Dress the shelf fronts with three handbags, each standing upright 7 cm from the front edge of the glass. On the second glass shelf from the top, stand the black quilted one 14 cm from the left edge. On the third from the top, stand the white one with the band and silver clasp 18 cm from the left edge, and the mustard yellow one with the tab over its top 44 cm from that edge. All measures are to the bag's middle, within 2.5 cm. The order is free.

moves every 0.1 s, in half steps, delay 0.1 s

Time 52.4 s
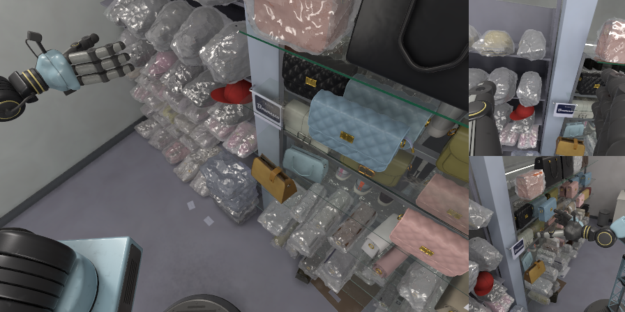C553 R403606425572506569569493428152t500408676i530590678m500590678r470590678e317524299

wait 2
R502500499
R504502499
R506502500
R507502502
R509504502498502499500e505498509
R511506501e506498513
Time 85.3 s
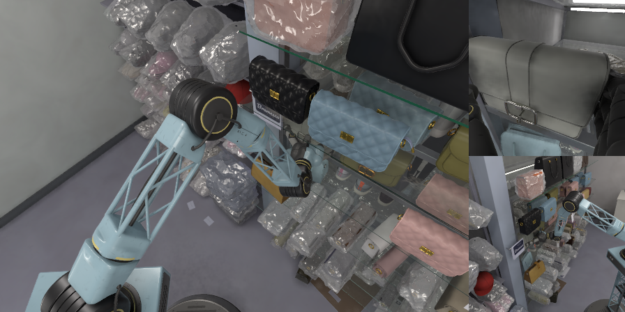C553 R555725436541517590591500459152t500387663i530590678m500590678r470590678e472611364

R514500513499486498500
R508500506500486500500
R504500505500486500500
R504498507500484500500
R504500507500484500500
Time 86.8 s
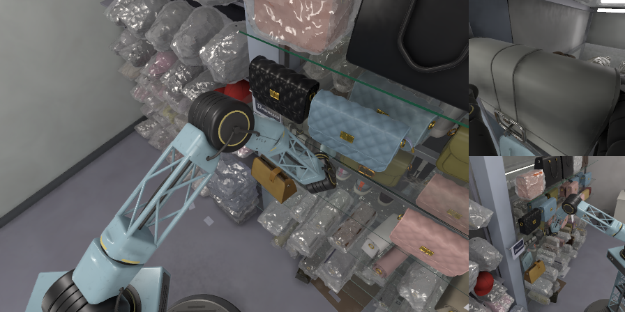C553 R560725443518517597598500481152t500387663i530591678m500591678r470590678e480619361

hold
hold
R500498500
R500500500t500510507i500499500m500499500r500499500
Rt500526513i500496500m500496500r500496500
Ri500495500m500495500r500495500
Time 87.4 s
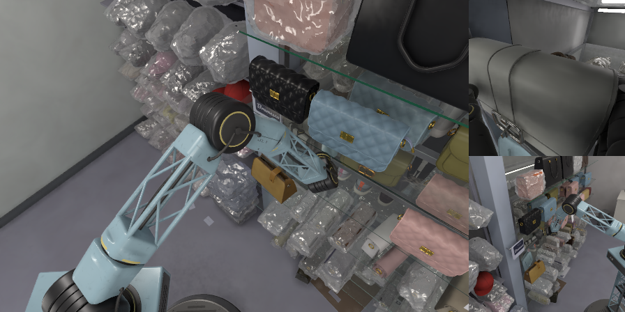C553 R560725443518517597598500482152t500389664i530590678m500590678r470590678e481619361

Rt500515509i500498500m500495500r500496500
Ri500500501m500501500r500496500
R503500497t500511506r500496500
R500500494t500510505r500496500
R502500491499500498500r500496500
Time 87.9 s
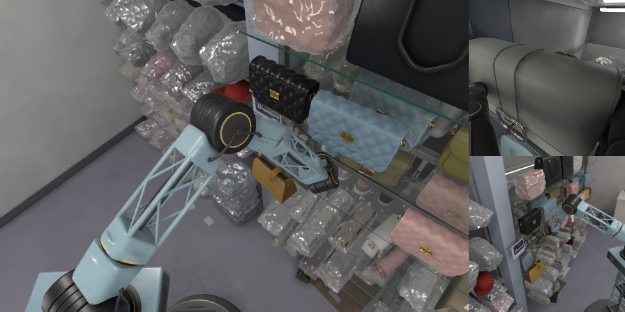C553 R560725443517517597599501483152t500398671i530592677m500587678r470582679e481619361

R501500487t500513506i500494502m500496501r500499500
R498500486500498500500i500493503r500500501
R498500484r500499501
R497500482500498500500i500494502r500496501
R495500483m500502499
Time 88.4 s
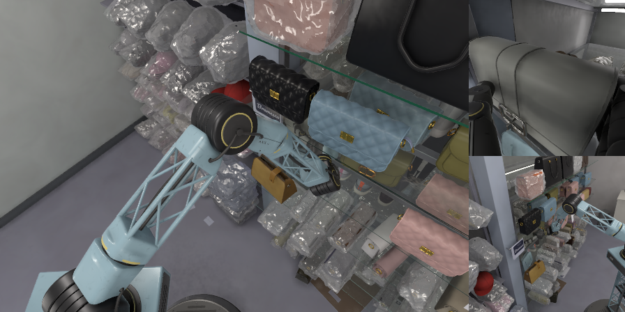C553 R559725441515517597599500485152t500407675i530589678m500583679r470581679e482619360

R495500481500498500500r500496501
R494500479500498500500t500503501m500500499r500496501
R494502477498498501500t500506502i500499500m500499500r500499500
R494502477498498501500t500506502i500499500r500498500
R496502476501498502500t500506502i500499500m500500499r500497500
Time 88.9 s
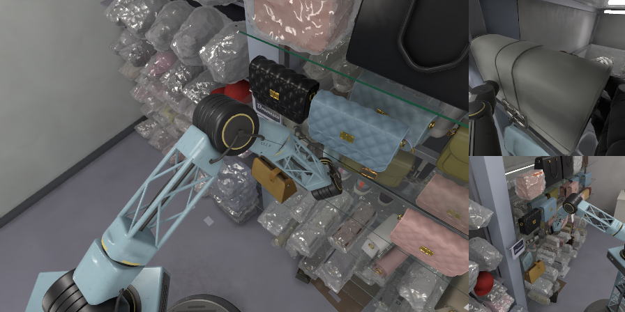C553 R558725437512517598599499488145t500413677i530584680m500581680r470579679e483618359

R496502476501498502500t500505502i500498501m500499500
R496502476499498502500t500505501i500498501r500496501
R494502477499496502500t500505501i500497501m500500499r500496501
R492500479t500505501i500497500m500499500r500495501
R492502477501498502500t500505501i500497500m500499500r500494501
